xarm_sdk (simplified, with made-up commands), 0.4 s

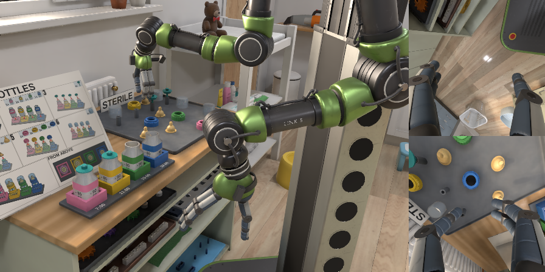R 395 -456 145, 0 1 -100, -37 93 1, 53, tips 0 -36 145, 12 34 147, -12 34 147. L 258 219 48, 30 0 -95, -95 0 -30, 126, tips 0 75 145, 12 -74 147, -12 -74 147. Base. Camera 429 911 592, -18 -89 -41, -98 17 5
right.set_servo_cartesian([394.6, -455.5, 144.7, 179.6, 0.4, -158.1])
right.set_gripper_position(354)
right.move_thumb(0.0, -35.7, 145.4)
right.move_index(11.5, 34.1, 147.0)
right.move_middle(-11.5, 33.8, 146.9)
left.set_servo_cartesian([257.7, 219.0, 47.8, -162.3, -0.1, -90.2])
left.set_gripper_position(850)
left.move_thumb(0.0, 75.2, 145.4)
left.move_index(11.5, -74.1, 146.5)
left.move_middle(-11.5, -74.1, 146.5)
base.move(0.0, 0.0, 0.0)

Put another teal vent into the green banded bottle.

right.set_servo_cartesian([369.3, -564.1, 142.0, 180.1, 0.1, -160.5])
right.set_gripper_position(358)
right.move_thumb(0.0, -35.2, 145.4)
right.move_index(11.5, 34.5, 147.1)
right.move_middle(-11.5, 34.1, 147.0)
left.set_servo_cartesian([257.7, 219.2, 47.8, -162.4, -0.1, -90.2])
base.move(-0.1, 0.0, 0.0)
